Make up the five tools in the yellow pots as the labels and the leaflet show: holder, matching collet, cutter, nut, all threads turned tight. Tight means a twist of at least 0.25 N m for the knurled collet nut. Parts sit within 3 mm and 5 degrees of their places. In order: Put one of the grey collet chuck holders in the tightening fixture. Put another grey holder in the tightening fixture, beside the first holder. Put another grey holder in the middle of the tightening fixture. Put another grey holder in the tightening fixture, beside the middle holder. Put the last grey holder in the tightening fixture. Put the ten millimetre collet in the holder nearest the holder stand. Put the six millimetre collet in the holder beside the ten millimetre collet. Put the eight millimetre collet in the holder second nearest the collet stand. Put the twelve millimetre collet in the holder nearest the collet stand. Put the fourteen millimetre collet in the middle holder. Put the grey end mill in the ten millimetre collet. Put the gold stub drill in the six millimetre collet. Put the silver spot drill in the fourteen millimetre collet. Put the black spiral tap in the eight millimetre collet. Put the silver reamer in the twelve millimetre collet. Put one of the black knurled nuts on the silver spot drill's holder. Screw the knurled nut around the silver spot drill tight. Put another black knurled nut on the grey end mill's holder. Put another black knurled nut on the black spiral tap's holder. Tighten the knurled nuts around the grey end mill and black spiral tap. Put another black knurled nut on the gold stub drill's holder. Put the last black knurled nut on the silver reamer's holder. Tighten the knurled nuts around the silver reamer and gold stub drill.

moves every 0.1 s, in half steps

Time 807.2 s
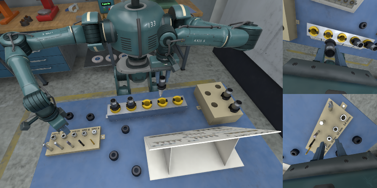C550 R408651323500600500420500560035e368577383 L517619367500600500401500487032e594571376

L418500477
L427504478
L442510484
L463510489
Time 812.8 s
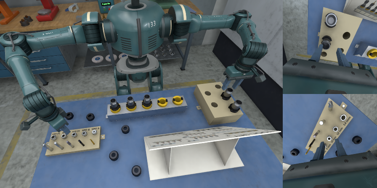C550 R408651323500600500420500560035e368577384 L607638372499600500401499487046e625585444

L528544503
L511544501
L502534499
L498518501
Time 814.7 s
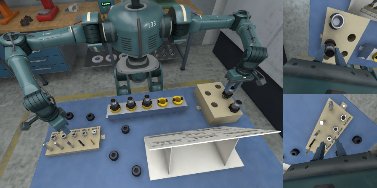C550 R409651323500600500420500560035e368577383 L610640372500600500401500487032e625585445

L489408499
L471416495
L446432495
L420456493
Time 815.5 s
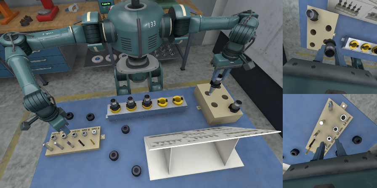C550 R408651323500600500420500560035e368577384 L582620370500600500401500486032e625581429

L387494492500500500500
L389494491
L387492492
L392492492e455472403
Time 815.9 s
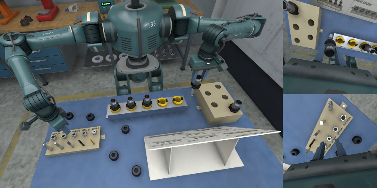C550 R408651323500600500420500560035e368577383 L558619368500600500401500486032e619577408

L398494492
L404494492
L411496492
L415498491
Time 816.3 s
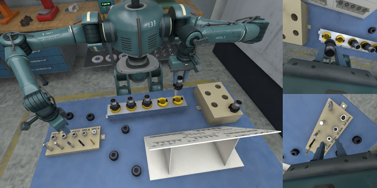C550 R408651323500600500420500560035e368577383 L537619366500600501401500486032e608572389

L423502492
L439508495
L459510497
L483504499
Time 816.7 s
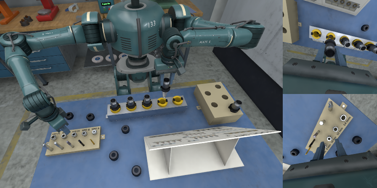C550 R408651323500600500420500560035e368577383 L524621365500600501401500486032e597571379

hold
hold
hold
hold
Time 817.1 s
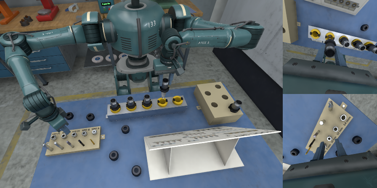C550 R408651323500600500420500560035e368577383 L523621365500600501401500486032e597571379

L500520500
L500542500
L501560502e499526496
L501568502e499530496
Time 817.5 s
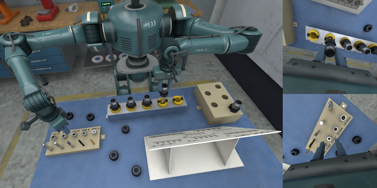C550 R408651323500600500420500560035e368577383 L523631365500600501401500486032e597575378

L500568500e499530496
L500560500
L500544500
L501528502
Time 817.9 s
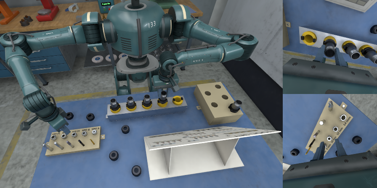C550 R408651323500600500420500560035e368578384 L523643365500600501401500486032e597582377

L498518501
L500514500
L500508500
hold
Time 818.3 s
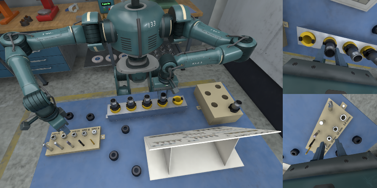C550 R408651323500600500420500560035e368577384 L523646366499600501401499486032e597584377

L500502500499500498500
hold
hold
L500496500500500500500
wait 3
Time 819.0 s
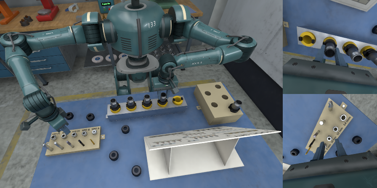C550 R408651323500600500420500560035e368578384 L523646366500600501401500486032e597584377

L500500500500500500514
hold
hold
hold
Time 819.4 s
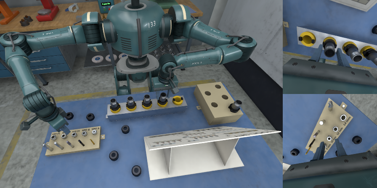C550 R408651323500600500420500560035e368578384 L523646366499600501401500486046e597584377

L500492500
L500468500
L513446500
L540436495
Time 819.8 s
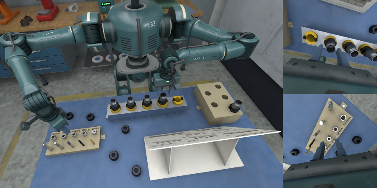C550 R408651323500600500420500560035e368578384 L525638365499600500401500486046e598581378

L571440491
L593460488
L604482484
L609494484
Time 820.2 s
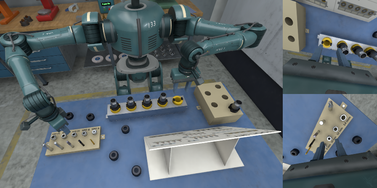C550 R408651323500600500420500560035e368578384 L545631362499600500401499486046e611579393

L609500484e551506584
L608504483e538504576
L606504483
L607504485
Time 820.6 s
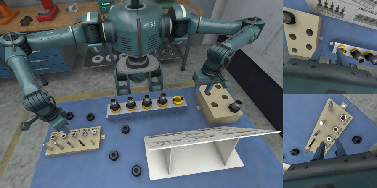C550 R408651323500600500420500560035e368578384 L568632359499600500401499486046e620580410

L609502484
L609502484
L608504483
L604506484
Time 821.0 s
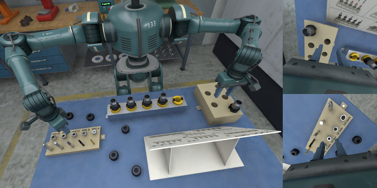C550 R408651323500600500420500560035e368578384 L592632355499600500401499486046e624583422

L601510485
L596518485
L582530487500500500500
L550546492
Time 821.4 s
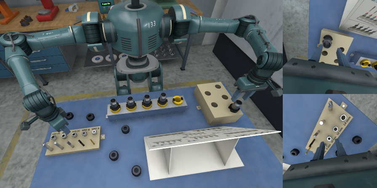C550 R408651323500600500420500560035e368578384 L611637352499600500401499486046e625584425

L522552497
L506550498e502502499
L500538500
L497518499
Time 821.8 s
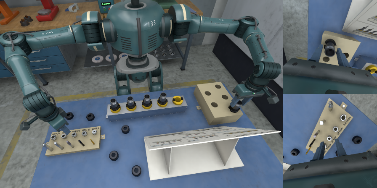C550 R408651323500600500420500560035e368577383 L612647352499600500401500486046e625585425

L500506500
L500500500
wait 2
L500500500500500500475
hold
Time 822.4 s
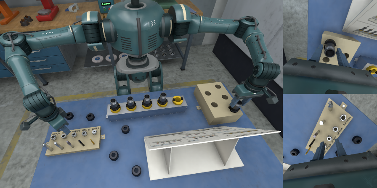C550 R408651323500600500420500560035e368577383 L612647352500600500401500486041e625585425

hold
hold
hold
hold
L500490500
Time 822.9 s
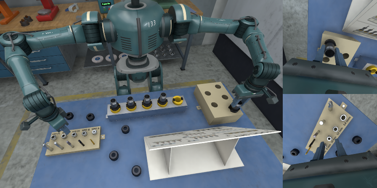C550 R408651323500600500420500560035e368577383 L612647352500600500401500486032e625585425

L500466500
L499436498
L497412499
L492408503
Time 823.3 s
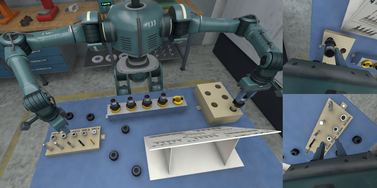C550 R408651323500600500420500560035e368577383 L612634352500600500401500486032e625584426

L477416506
L455430511
L429452515
L410472520e496488489
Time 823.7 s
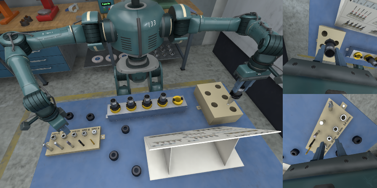C550 R408651323500600500420500560035e368577383 L601621355500600500401500486032e625581424

L402484522e497490486
L400490523500500500500e494490477
L398492524e491486467
L396494524
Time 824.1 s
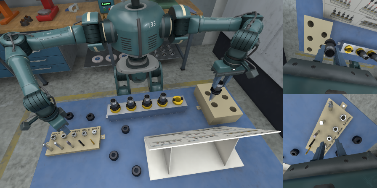C550 R408651323500600500420500560035e368578384 L579620360500600500401500486032e623579420

L400492523
L405494524500500500500
L410494522
L418496519
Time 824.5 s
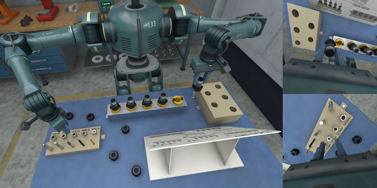C550 R408651323500600500420500560035e368577384 L559619365500600500401500486032e620576409

L419498517e473480446
L425502517e473478450
L443508513e475490458
L463510508e484498472
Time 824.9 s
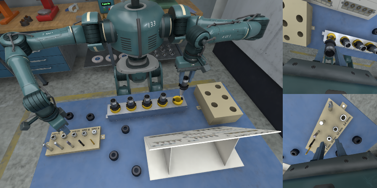C550 R408651323500600500420500560035e368577384 L545621368500600500401500486032e614573398

L484504503
hold
L500496500
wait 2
L498518501
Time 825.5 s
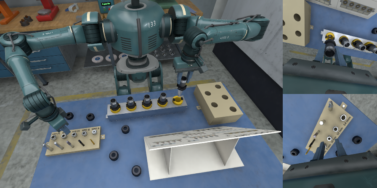C550 R408651323500600500420500560035e368577384 L544621368500600500401500486032e613573397

L498542501
L500560500
L500568500
L501568502
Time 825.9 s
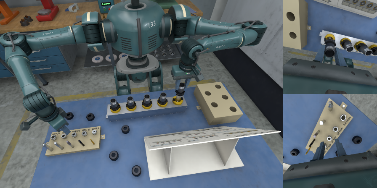C550 R408651323500600500420500560035e368577384 L544634368500600500401500486032e613579396

L501560502
L500544500
L500528500
L500518500
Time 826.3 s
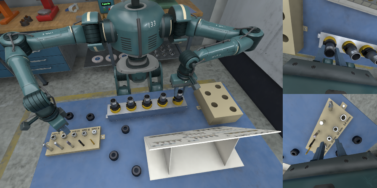C550 R408651323500600500420500560035e368577384 L544645368500600501401500486032e614584396

L500514500e500500500
L500508500
hold
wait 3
L500496500
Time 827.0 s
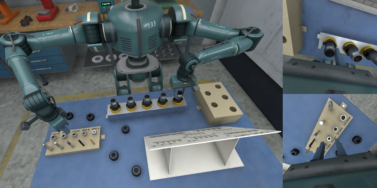C550 R408651323500600500420500560035e367578384 L544646368499600500401499486032e614584396

hold
hold
hold
L500500500500500500514
hold
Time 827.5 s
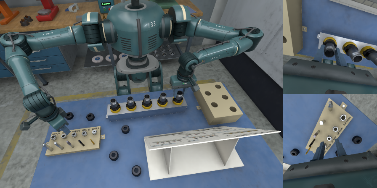C550 R408651323500600500420500560035e367578384 L544646368500600500401500486039e614584396

hold
hold
R503504503 L500492500
R513514506 L500472500
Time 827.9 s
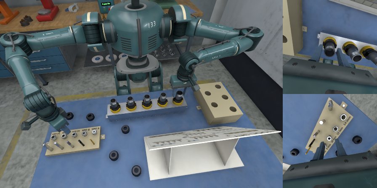C550 R409651323500600500420500560035e367578384 L544645368500600501401500486046e614584396

R518526509 L509452503
R511538507 L537442509500502500500
R503546503 L563442512500504500500
R500550500 L581448515500504500500
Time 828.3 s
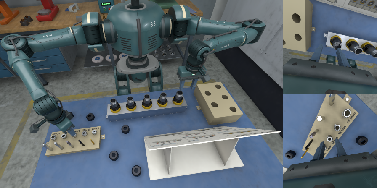C550 R411660324500600500420500560035e368579382 L554633370500600500401500488046e618580404

R499546498 L590458516500504500500
R500538500 L590464518502504499500
R500530500e504516492 L590468518
Re501512497 L585472516502502499500
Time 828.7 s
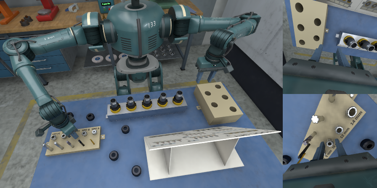C550 R411668324500600500420500560035e370582380 L573625374499600500400499490046e624581424

L580474513500502500500
L574476513500504500500
L570478512
L567480511501502497500
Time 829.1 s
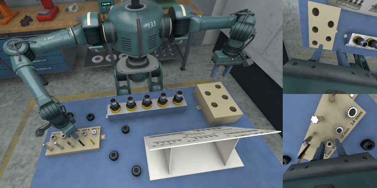C550 R411668324500600500420500560035e369583380 L589620376499600500400499493046e626583438

L563486511499502498500
L552496510500502500500
L534504507
hold
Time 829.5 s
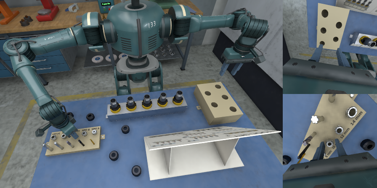C550 R411668324500600500420500560035e369583380 L599619378499600500400499494046e625584445

hold
L500500500
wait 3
R500500500500500500478
hold
